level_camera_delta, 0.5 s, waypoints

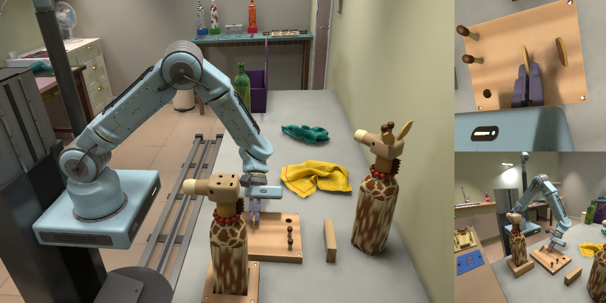R 39 610 711, -9 71 -70, -99 0 13, 3. Camera 666, -3 49 87, 100 6 0

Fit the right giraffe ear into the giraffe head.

R504412486525559494497
